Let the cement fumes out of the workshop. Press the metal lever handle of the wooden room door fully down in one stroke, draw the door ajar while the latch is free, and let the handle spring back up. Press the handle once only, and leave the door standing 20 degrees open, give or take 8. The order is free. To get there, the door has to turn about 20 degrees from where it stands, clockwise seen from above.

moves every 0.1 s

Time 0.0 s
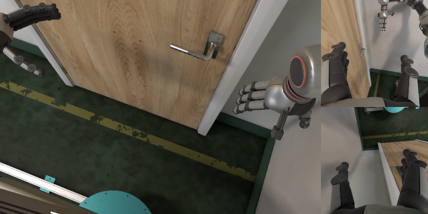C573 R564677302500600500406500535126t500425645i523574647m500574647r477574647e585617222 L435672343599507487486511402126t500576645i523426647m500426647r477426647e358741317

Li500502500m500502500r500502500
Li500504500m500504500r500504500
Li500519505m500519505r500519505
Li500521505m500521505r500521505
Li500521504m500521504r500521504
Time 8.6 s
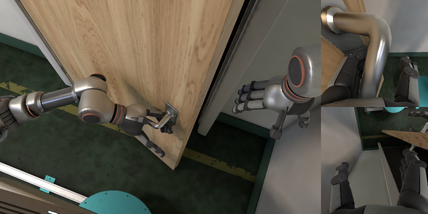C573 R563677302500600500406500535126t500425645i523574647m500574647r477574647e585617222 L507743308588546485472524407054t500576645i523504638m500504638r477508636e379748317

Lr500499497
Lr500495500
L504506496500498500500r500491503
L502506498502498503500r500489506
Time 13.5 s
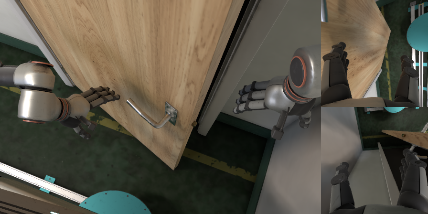C573 R564677302500600500406500535126t500425645i523574647m500574647r477574647e585617222 L456737317547587517451541423126t500576645i523426647m500425647r477426647e358719335

done
